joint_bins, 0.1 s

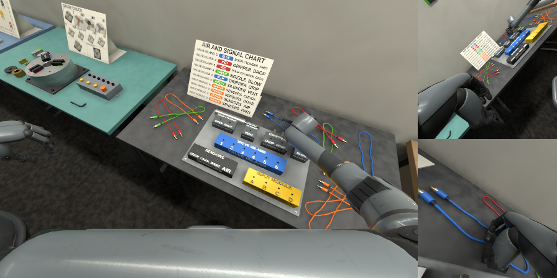R joints 23 42 -40 62 12 -49 79, 620 -446 -1, 1 -1 -100, 74 -67 1, 0, tips 17 36 107, 24 52 109, 6 44 64, -13 41 57. L joints 63 140 -86 125 147 -45 -67, 334 472 307, 0 0 -100, -76 65 0, 24, tips 17 -26 124, 25 -67 125, 6 -67 124, -14 -68 121. Torso joints 773. Base. Head 0 57. Camera 119 0 714, 54 0 -84, 0 -100 0

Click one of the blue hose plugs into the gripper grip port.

127 129 128 130 128 127 128 0 128 128 128 128 128 128 128 128 128 128 128 128 128 128 128 128 128 128 128 64 128 128 128 128 128 128 128 128 128 128 128 128 128 128 128 128 128 128
